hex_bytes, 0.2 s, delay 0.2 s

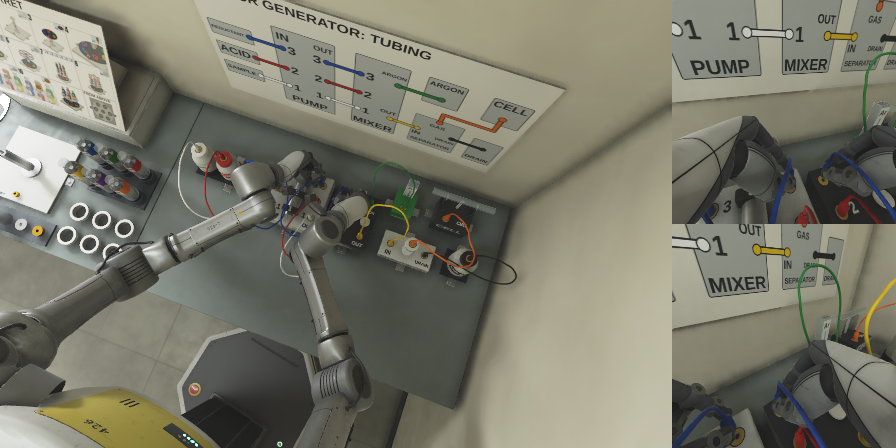R 28 1139 363, -17 82 54, 95 -1 32, 0, tips 17 39 134, 17 61 136, 7 49 67, -11 47 60. L -46 1125 395, 53 82 -19, -35 1 -94, 0, tips 17 -39 134, 20 -61 136, 7 -49 67, -12 -46 60. Base. Camera 1231, 0 97 23, 100 0 0

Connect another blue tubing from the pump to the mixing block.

800800800800800800FFF7ED7808407E288084D8008008008008008008028047FD800800800FFF7F388183A7E977F845800800800800800800800800800
